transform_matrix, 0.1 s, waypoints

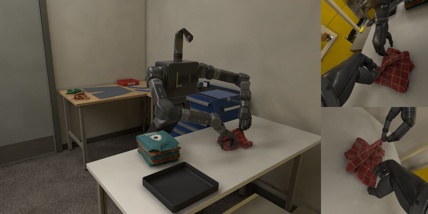R 472 22 822, 1 5 -100, 30 95 5, 44, tips 15 17 124, 21 76 125, 4 77 125, -13 77 122, -28 78 110. L 460 164 907, 0 0 -100, -65 76 0, 0, tips 18 -46 121, 23 -59 126, 4 -55 124, -13 -52 122, -28 -53 109. Base. Camera 1322 -1121 1482, -77 57 -29, 59 81 2
right matrix: -0.953 0.302 0.013 0.472 0.302 0.952 0.050 0.022 0.002 0.051 -0.999 0.822; gripper: 0.044; thumb: 0.015 0.017 0.124; index: 0.021 0.076 0.125; middle: 0.004 0.077 0.125; ring: -0.013 0.077 0.122; little: -0.028 0.078 0.110
left matrix: -0.763 -0.646 0.003 0.460 -0.646 0.763 -0.001 0.164 -0.001 -0.002 -1.000 0.907; gripper: 0.000; thumb: 0.018 -0.046 0.121; index: 0.023 -0.059 0.126; middle: 0.004 -0.055 0.124; ring: -0.013 -0.052 0.122; little: -0.028 -0.053 0.109
base: 0.000 0.000 0.000

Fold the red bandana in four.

right matrix: -0.956 0.293 0.017 0.473 0.293 0.955 0.051 0.023 -0.001 0.054 -0.999 0.817; gripper: 0.045; little: -0.028 0.078 0.109
left matrix: -0.763 -0.646 0.003 0.460 -0.646 0.763 -0.001 0.164 -0.001 -0.003 -1.000 0.907; thumb: 0.018 -0.061 0.114; index: 0.020 -0.043 0.120; middle: 0.004 -0.050 0.122; ring: -0.013 -0.053 0.122; little: -0.028 -0.054 0.109
base: 0.000 -0.001 0.000
